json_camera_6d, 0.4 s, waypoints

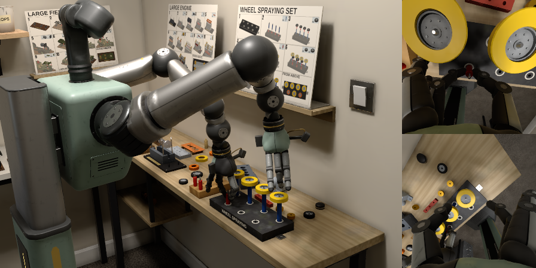R 233 125 1351, 17 95 26, -19 29 -94, 67, tips 0 -43 145, 23 99 133, 0 42 147, -23 102 129. L 88 199 1521, 15 91 38, 56 24 -79, 9, tips 0 15 145, 23 -78 145, 0 -12 146, -23 -83 144. Base. Camera 718, -5 -95 -31
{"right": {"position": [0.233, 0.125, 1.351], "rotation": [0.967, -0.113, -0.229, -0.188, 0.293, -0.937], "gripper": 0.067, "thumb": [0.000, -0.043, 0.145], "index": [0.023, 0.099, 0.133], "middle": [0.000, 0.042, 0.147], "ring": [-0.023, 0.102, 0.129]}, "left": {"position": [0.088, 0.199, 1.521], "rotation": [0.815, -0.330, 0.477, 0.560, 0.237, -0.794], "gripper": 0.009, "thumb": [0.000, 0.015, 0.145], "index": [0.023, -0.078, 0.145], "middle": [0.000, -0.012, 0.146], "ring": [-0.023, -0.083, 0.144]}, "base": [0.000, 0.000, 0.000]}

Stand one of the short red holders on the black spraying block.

{"right": {"position": [0.233, 0.125, 1.351], "rotation": [0.967, -0.113, -0.229, -0.188, 0.293, -0.937], "gripper": 0.046, "thumb": [0.000, -0.031, 0.145], "index": [0.023, 0.102, 0.129], "middle": [0.000, 0.029, 0.147], "ring": [-0.023, 0.102, 0.130]}, "left": {"position": [0.088, 0.196, 1.520], "rotation": [0.815, -0.330, 0.477, 0.561, 0.237, -0.793], "gripper": 0.011, "thumb": [0.000, 0.016, 0.145], "index": [0.023, -0.077, 0.145], "middle": [0.000, -0.013, 0.146], "ring": [-0.023, -0.082, 0.144]}, "base": [0.000, 0.000, 0.000]}
